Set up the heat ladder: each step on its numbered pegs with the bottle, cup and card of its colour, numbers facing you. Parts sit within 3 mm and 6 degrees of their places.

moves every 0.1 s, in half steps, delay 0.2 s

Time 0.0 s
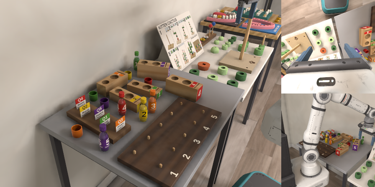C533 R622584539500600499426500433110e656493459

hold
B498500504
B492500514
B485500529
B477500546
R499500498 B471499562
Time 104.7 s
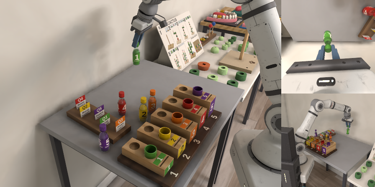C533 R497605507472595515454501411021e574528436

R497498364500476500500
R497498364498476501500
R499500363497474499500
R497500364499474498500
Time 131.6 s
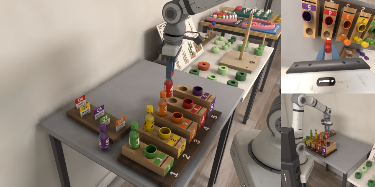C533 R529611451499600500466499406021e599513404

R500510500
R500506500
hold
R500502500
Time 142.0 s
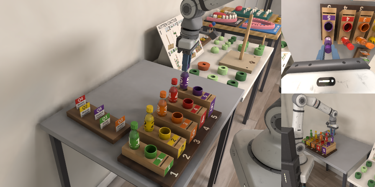C533 R546612468500600500453500412021e602513407

R500512500
R500510500
R500508500
hold
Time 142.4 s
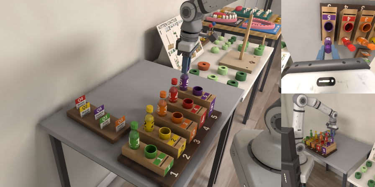C533 R546614468500600500453500412021e601513407

R500502500
hold
hold
R500500500500502500515
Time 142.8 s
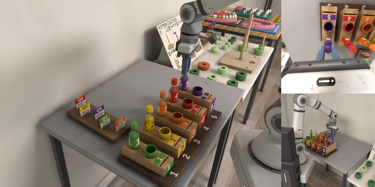C533 R546616468500600500453500412021e600513408

hold
hold
hold
R500498500
hold
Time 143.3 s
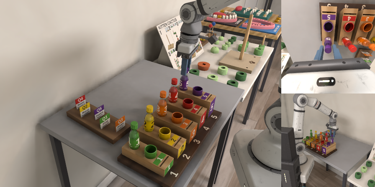C533 R546616468500600500452500412035e600513408

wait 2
R500498500
R500488500
R500472500
R500452500
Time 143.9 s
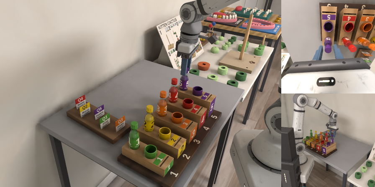C533 R546615468500600500452500412036e601513408

R496442497500496500500
R478458489500488500500
R455480478500476500500
R423496465500462500500
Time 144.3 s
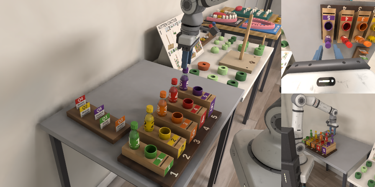C533 R546608468500600500453500412036e603512405

R397502454500448500482
R383512448500442500500
R380522447500440500500
R381536445498438501500
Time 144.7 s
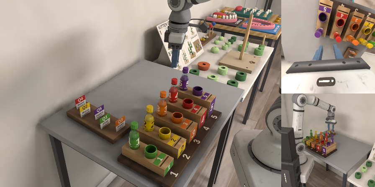C533 R531604461500600500478500402034e598513406

R379550445498438501500
R379564445500438500500
R379574445501438502500
R381578445499438503500
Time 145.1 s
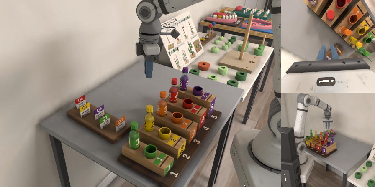C533 R506611449501600500523500403018e582517411

R385578447499440503500
R400572455498450501500
R421562465498460501500
R454546481501476502500
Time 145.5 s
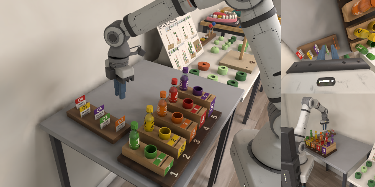C533 R481627437501600500564500423018e560527412

R480530492501490502500
R495516498
R498508501
hold
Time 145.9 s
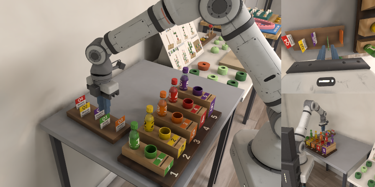C533 R470637432501600500577500437018e549535412

R503500501
hold
hold
R500504500500498500500
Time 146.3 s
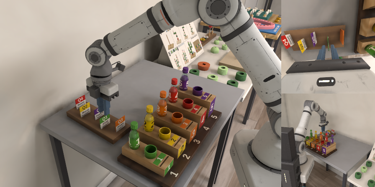C533 R469638432500600500577500437018e548536412

R500508500
R502520499
R502532499
R500538500
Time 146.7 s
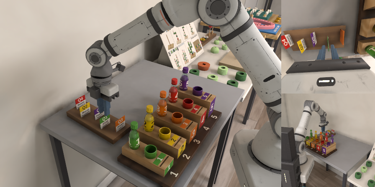C533 R469639432500600500578500437018e548536412

R500536500
R500526500
R500512500
R500504500
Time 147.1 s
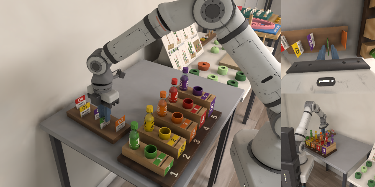C533 R470646432500600500578500437018e545538413

hold
R500500500500500500482
hold
hold
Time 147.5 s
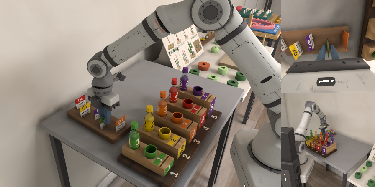C533 R470648432500600500578500437018e544539413

hold
hold
hold
hold
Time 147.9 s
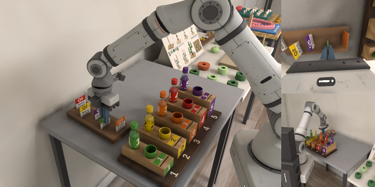C533 R470648432500600500578500437002e544539413

hold
R500486500
R502468499
R502434499
R506406495
R524390476
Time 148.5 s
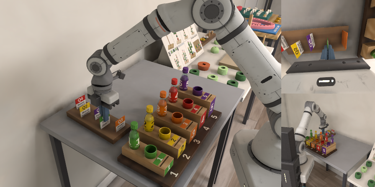C533 R470645432500600500578500437002e546538413

R548388453500498500500
R573392428
R589402411500496500500
R598434402499496498500
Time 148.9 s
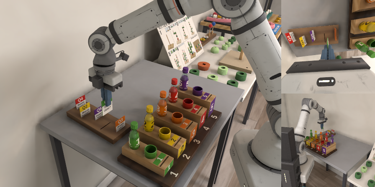C533 R475623427500600500578500438002e558528408

R600468401
R600492401499496498500
R600506401
R596528403497496499500
